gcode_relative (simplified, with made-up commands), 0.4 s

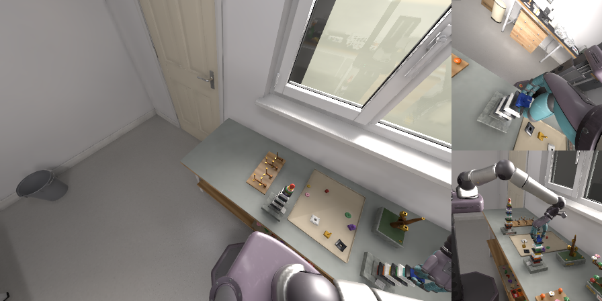R 407 -394 206, -2 -1 -100, -100 2 2, 26, tips 15 25 125, 24 65 126, 6 66 126, -10 43 55, -22 42 51. Base. Camera 1 196 932, 47 37 -80, 61 -79 0

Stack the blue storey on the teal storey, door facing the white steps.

G91 G1 X0.0 Y0.0 Z0.0 A0.0 B0.0 C0.0 S41.5
M100 (thumb) -0.6 -8.2 -0.7
M100 (index) 0.4 11.9 -0.7
M100 (middle) 0.1 9.8 -0.7
M100 (ring) 0.1 -2.2 6.3
M100 (little) 0.7 -2.0 5.0
